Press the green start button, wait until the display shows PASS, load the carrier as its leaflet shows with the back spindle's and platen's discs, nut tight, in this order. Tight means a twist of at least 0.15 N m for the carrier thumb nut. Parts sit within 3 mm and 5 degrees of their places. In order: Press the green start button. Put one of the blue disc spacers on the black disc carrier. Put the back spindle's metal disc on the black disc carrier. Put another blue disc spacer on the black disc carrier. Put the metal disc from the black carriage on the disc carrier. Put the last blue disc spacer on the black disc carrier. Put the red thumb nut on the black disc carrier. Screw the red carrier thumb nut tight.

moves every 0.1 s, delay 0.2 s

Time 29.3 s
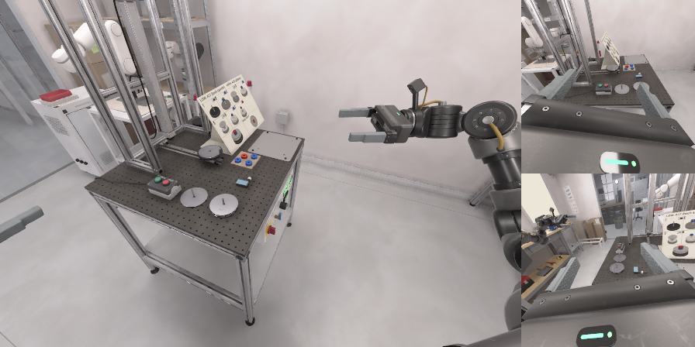C540 R552558371401507509509497600110e631583308 L392563315531514594588533466110e350591206

hold
R500497500 L500498500
R500491500e500492500 L500491500e500492500
R500483500e500483500 L500483500e500483500
R500475500e500476500 L500475500e499475500
R500472499e500474501 L500472499e498472501
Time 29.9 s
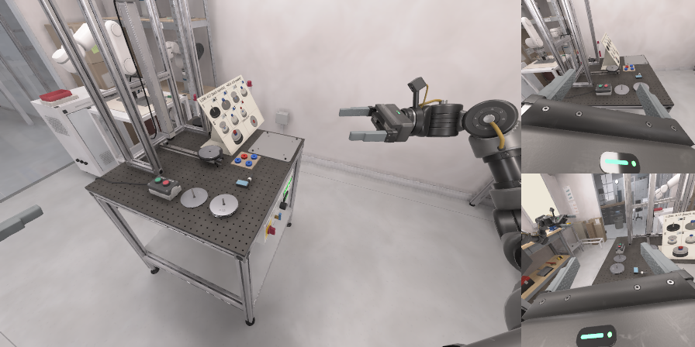C540 R552558371401507509509497600110e631584308 L392562315531514594588533466110e350592206

R500473500e500475501 L500472500e498472501
R500476500e500477500 L500476500e499475500
R500479500e500478500 L500479500e500479500
R500478500e500478500 L500479500e501479500
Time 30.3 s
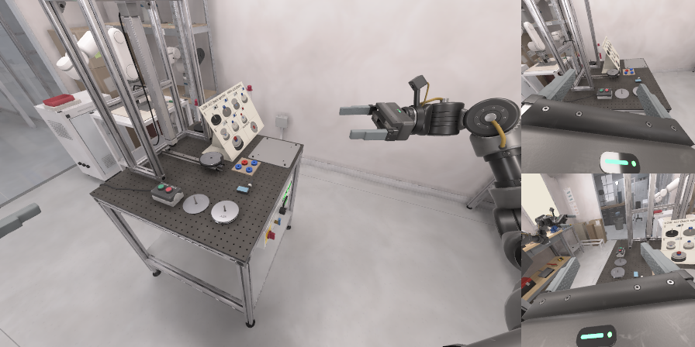C540 R552557371401507509509497600110e631583309 L392561315531514594588533466110e349591206

R500478500e500478500 L500478500e501479500
R500481500e500479499 L500481500e502482499
R500489500e500486498 L500488500e503489499
L500496500
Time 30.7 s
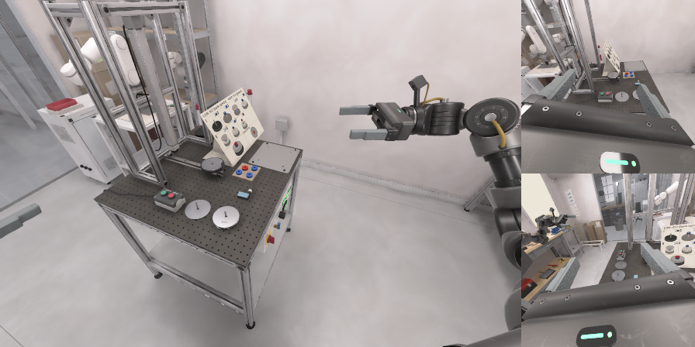C540 R552557371401507509509497600110e631583309 L392561315531514594588533466110e349591206

hold
hold
hold
hold
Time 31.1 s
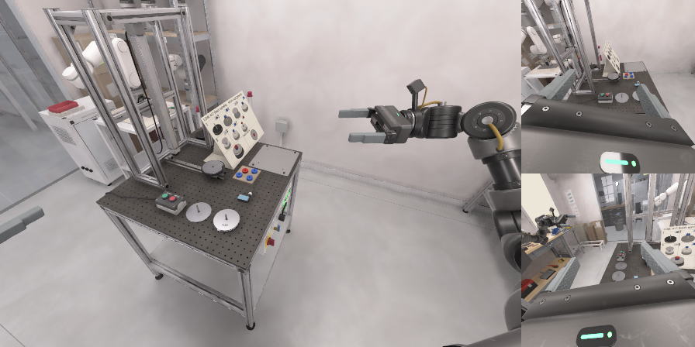C540 R552559371401507509509497600110e631583308 L392563315531514594588533466110e350592206

L501508508498499499500
L502517518495497499500
L503529530492495498500
L504536538490493497500
L504541542488492497500
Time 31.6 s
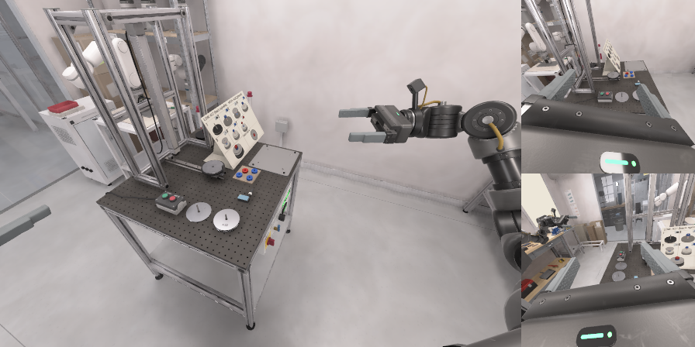C540 R552558371401507509509497600110e631583309 L392566318530516594589531467110e349590208

L503541541488492497500e497500547
L503542542488492496500
L505544544488492496500
L505545546487492496500
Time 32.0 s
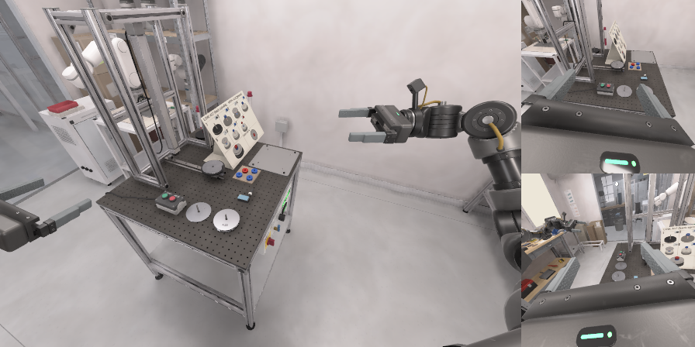C540 R552558371401507509509497600110e631583308 L394580333521529593593523472110e345584221

L506544545487492497500
L506544545487492497500
L506544544487492497500
L506545545487492496500
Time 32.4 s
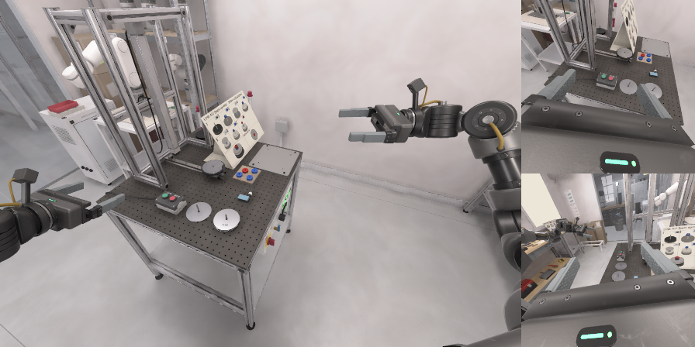C540 R552558371401507509509497600110e631583308 L395598351514543589597514479110e352595244

L506545545487492496500
L506544544487492497500
L506542542488492497500
L505537537489492497500
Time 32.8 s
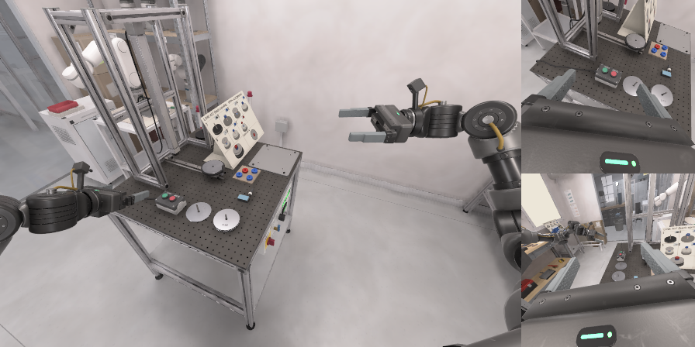C540 R552558371401507509509497600110e631583309 L397615368507558581599506487110e363601263

L505532530491494497500
R500499499 L503522522494495498500
L502514514496497499500
L501507507
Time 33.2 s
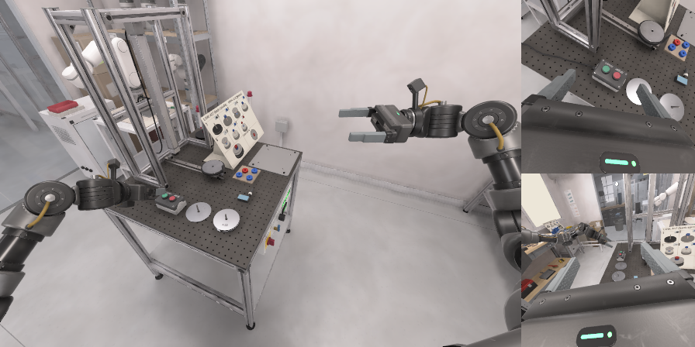C540 R552558371401507509509497600110e631583308 L399630383502569572600501496110e374602277

L501503503499499500500
L501501500
hold
hold
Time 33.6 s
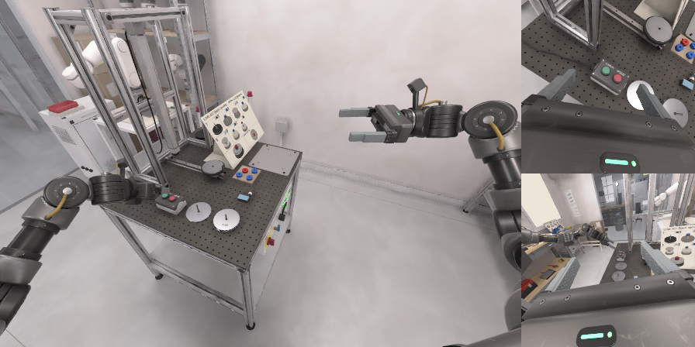C540 R552558371401507509509497600110e631583308 L400634387501572570600500499110e377602281

L500503505500500500460
L500507512500500500460
L500512520500500500460
L500515525500500500460
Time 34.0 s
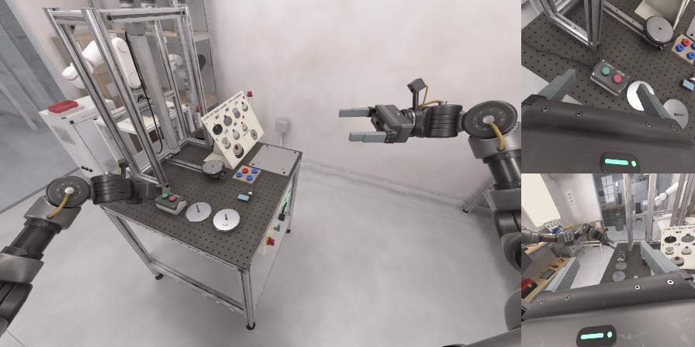C540 R552558371401507509509497600110e631583309 L400634388501572570600500499110e378602282

L499516527500500500460
L500518526500500500460
L499520521501500500460
L500523514501500500460
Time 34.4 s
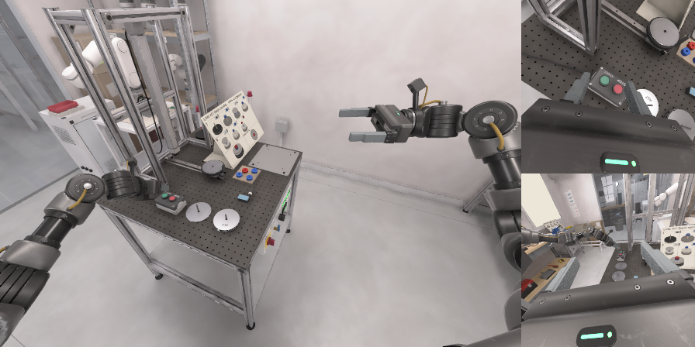C540 R552558371401507509509497600110e631583308 L400640397501572569600500499056e382600287

L500523506500500500466
L500521502
L500516500
L500511499
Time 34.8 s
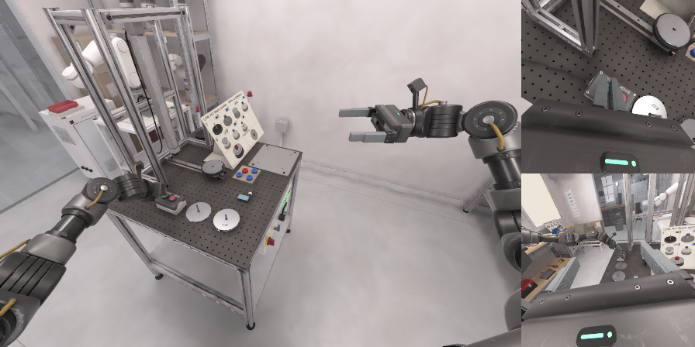C540 R552558371401507509509497600110e631583308 L400649402501572569600500498000e388600291

L499507499e504506497
L499506499e504506498
L500504500e503504498
L500504500e500501500
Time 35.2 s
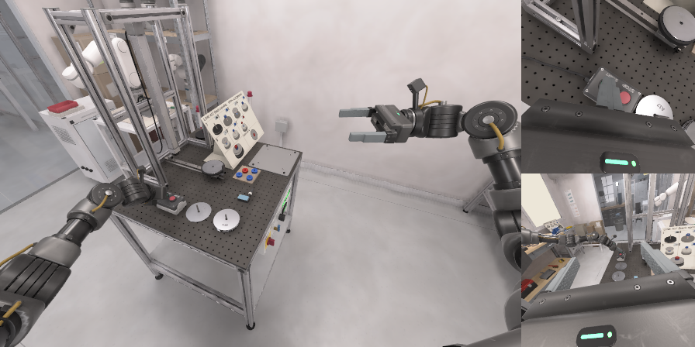C540 R552558371401507509509497600110e631583308 L400654402501572569600500499000e389602291

hold
L500502500500500500500
L500495500
L500488500
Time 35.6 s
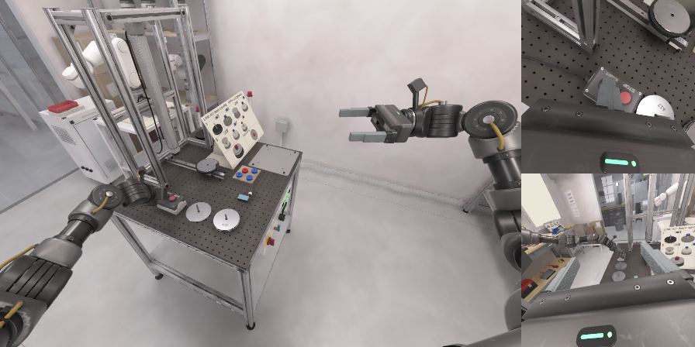C540 R552558371401507509509497600110e631583309 L399654402501572570600500499000e390603291

L500483500
L500481500
L499486500
hold
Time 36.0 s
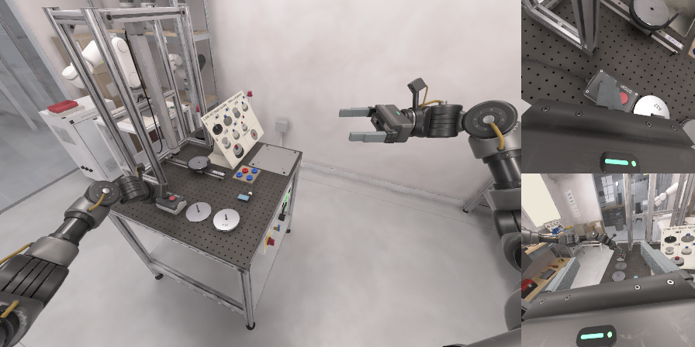C540 R552558371401507509509497600110e631583308 L400649402501572570600500499000e389602290

L500499500
hold
hold
hold
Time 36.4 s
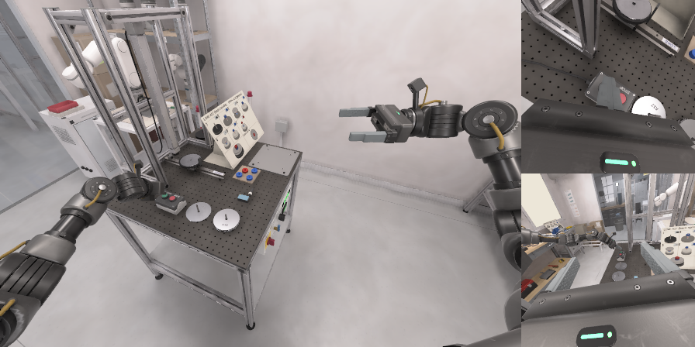C540 R552558371401507509509497600110e631583309 L399647402501572570600500499000e388600291

hold
hold
hold
L500500498
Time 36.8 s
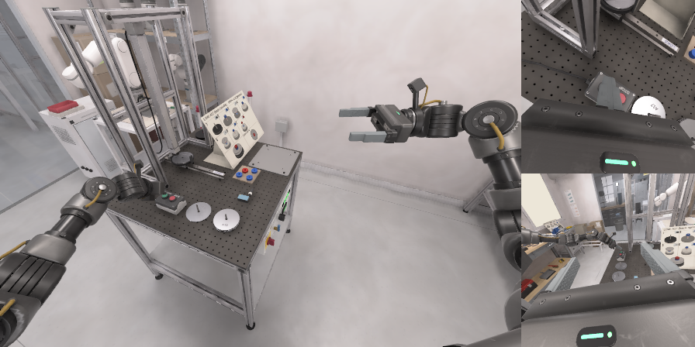C540 R552558371401507509509497600110e631583309 L399647402501572570600500499000e388600291

L499497488
L497495475
L495492458499500500500
L494489446
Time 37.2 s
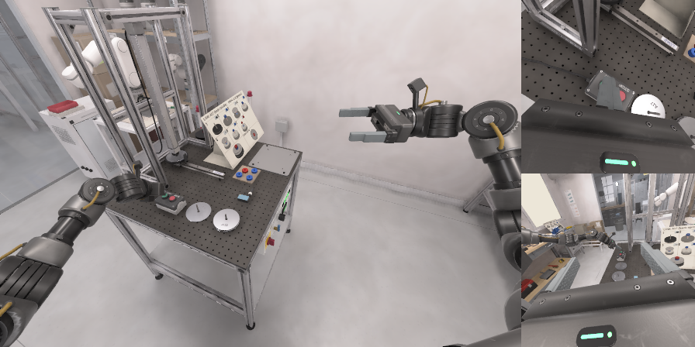C540 R552558371401507509509497600110e631583308 L399646399501572570600500499000e386601289

L493487440499501500500e470512457
L493488438
L493488438498501500500
L493488438498501500500
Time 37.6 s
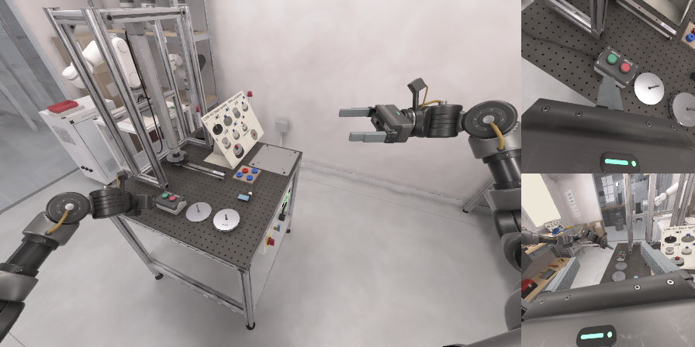C540 R552558371401507509509497600110e631583309 L397642379501572569600500498000e376606275

L493488440
L494490445498501500500
L495491453
L496492463
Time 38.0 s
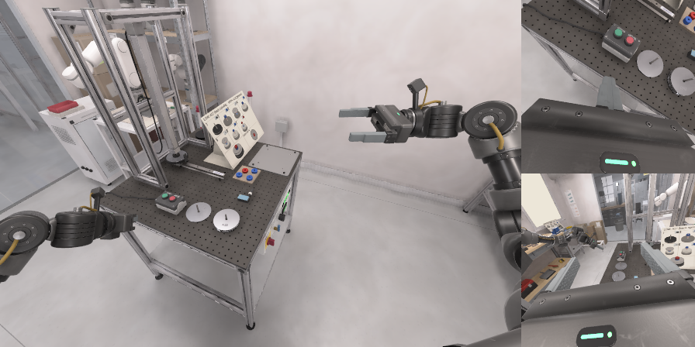C540 R552558371401507509509497600110e631583308 L395637356501573568600500498000e365606259

L497495474e484485481
L498497484e487485487
L499499492
hold
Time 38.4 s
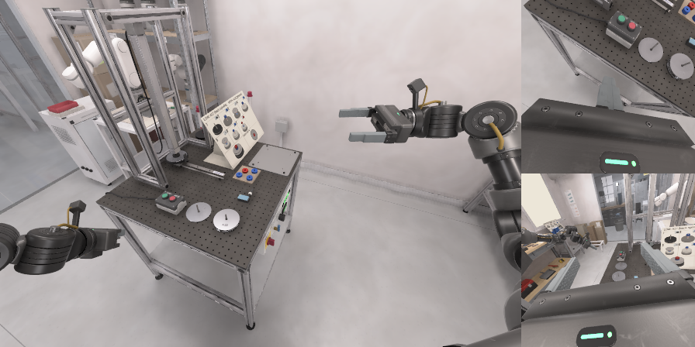C540 R552558371401507509509497600110e631583309 L393635342502574567600501497000e357601249

hold
hold
R495508502498504499460
R490517504496509497460
R483529507493515495460
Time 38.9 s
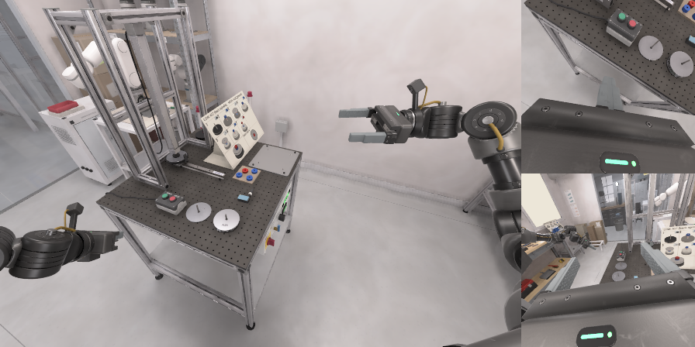C540 R552559371401507509509497600110e631583308 L393635341502574567600500497000e355599247

R480535510491519493460
R478541510490522492460
R478541510490523492466
R478542510490523493500
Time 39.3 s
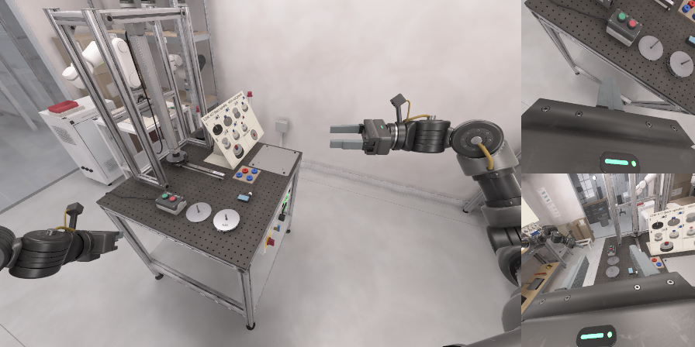C540 R545570374406516528530506595067e631590305 L393635341502574567600500497000e355599247

R478542510489523493500
R479542509489522493500e480519509
R479542509490522492500
R480542509490522492500
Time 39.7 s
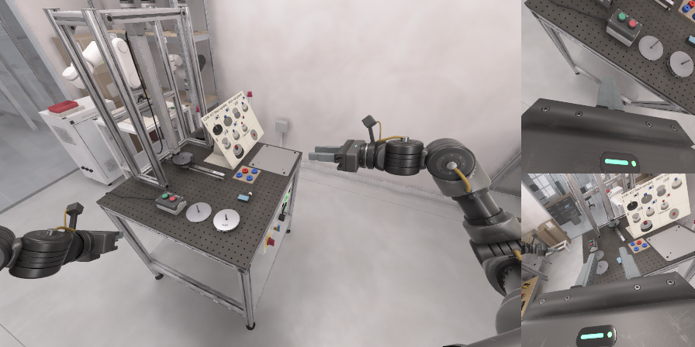C540 R537587378420531552558514580040e627598303 L393635341502574567600500497000e355599247

R480542509490523492500
R480542508489523492500
R480542507489523492500e461500530
R480541507489523492500e461489535
